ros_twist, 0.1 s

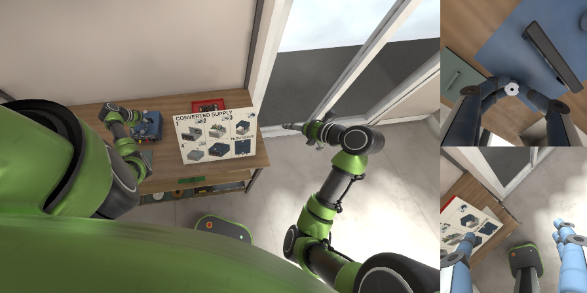R 523 -161 1239, 42 6 -91, -18 -97 -14, 126, tips 0 -75 146, 12 74 147, -12 74 147. L 457 614 967, -1 1 -100, 90 -43 -1, 13, tips 0 15 144, 12 -14 146, -12 -16 146. Base. Camera 94 22 1824, 43 15 -89, 33 -94 0

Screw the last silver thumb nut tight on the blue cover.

right_twist: {linear: {x: 0.000, y: 0.000, z: 0.000}, angular: {x: 0.00, y: 0.00, z: 0.00}}
right_gripper: {position: 0.126}
right_thumb: {thumb_x: 0.000, thumb_y: 0.000, thumb_z: 0.000}
right_index: {index_x: 0.000, index_y: 0.000, index_z: 0.000}
right_middle: {middle_x: 0.000, middle_y: 0.000, middle_z: 0.000}
left_twist: {linear: {x: -0.007, y: 0.000, z: 0.003}, angular: {x: -0.01, y: 0.00, z: -2.02}}
left_gripper: {position: 0.000}
left_thumb: {thumb_x: 0.000, thumb_y: -0.027, thumb_z: -0.021}
left_index: {index_x: 0.000, index_y: 0.021, index_z: -0.012}
left_middle: {middle_x: 0.000, middle_y: 0.020, middle_z: -0.017}
cmd_vel: {linear: {x: 0.002, y: 0.001}, angular: {z: -0.01}}
